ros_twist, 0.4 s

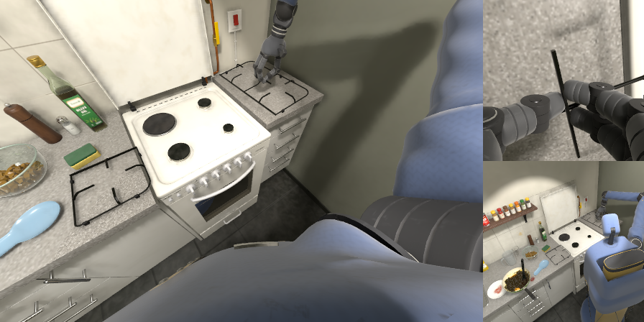R 858 -344 96, 1 21 -98, -8 98 20, 0, tips 0 -10 173, 15 8 172, -15 17 175. Base. Camera 128 -26 515, 55 -15 -82, -27 -96 0

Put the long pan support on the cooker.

twist: {linear: {x: -0.086, y: 0.227, z: 0.003}, angular: {x: 0.00, y: 0.00, z: 0.00}}
gripper: {position: 0.000}
thumb: {thumb_x: 0.000, thumb_y: 0.000, thumb_z: 0.000}
index: {index_x: 0.000, index_y: 0.000, index_z: 0.000}
middle: {middle_x: 0.000, middle_y: 0.000, middle_z: 0.000}
cmd_vel: {linear: {x: 0.000, y: 0.000}, angular: {z: -0.002}}
